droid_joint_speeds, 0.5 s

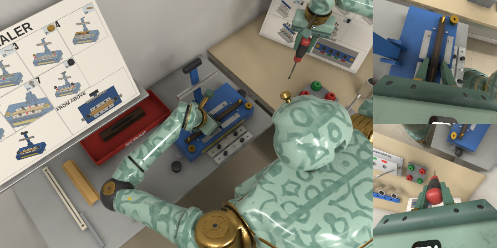R joints 153 61 -116 110 -106 128 -128, 409 -316 285, 0 0 -100, 78 63 0, 29. L joints 77 32 -73 117 -125 77 -26, 436 -14 72, 7 -61 -79, -99 -11 0, 31. Torso joints 268. Base. Camera 1 392 1096, 41 -27 -87, -55 -83 1

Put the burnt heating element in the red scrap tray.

[0.00, 0.00, 0.00, 0.00, 0.00, 0.00, 0.00, 1.00, 0.00, 0.00, 0.00, -0.01, 0.00, 0.00, 0.00, 1.00, 0.000, 0.000, 0.000, 0.000]
